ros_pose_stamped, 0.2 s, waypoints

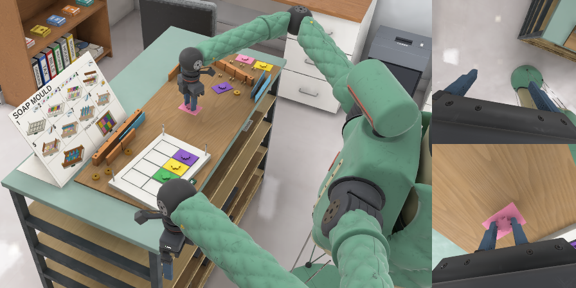R 726 -260 79, 0 0 -100, -84 55 0, 31. L 467 509 263, 0 0 -100, 0 -100 0, 110. Base. Camera 202 1159 1289, 20 -70 -68, -95 -32 5
right_pose: {position: {x: 0.7256, y: -0.2597, z: 0.0787}, orientation: {x: 0.476, y: -0.879, z: 0.000, w: 0.000}}
right_gripper: {position: 0.0306}
left_pose: {position: {x: 0.4671, y: 0.5092, z: 0.2629}, orientation: {x: 1.000, y: 0.000, z: -0.002, w: 0.001}}
left_gripper: {position: 0.1100}
base: {forward: 0.0000, left: 0.0000, turn_left: 0.000}

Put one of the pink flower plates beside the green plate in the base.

right_pose: {position: {x: 0.7202, y: -0.1892, z: 0.0785}, orientation: {x: 0.472, y: -0.881, z: 0.001, w: 0.001}}
right_gripper: {position: 0.0206}
left_pose: {position: {x: 0.4669, y: 0.5096, z: 0.2629}, orientation: {x: 1.000, y: 0.000, z: -0.001, w: 0.000}}
base: {forward: 0.0000, left: 0.0000, turn_left: 0.001}
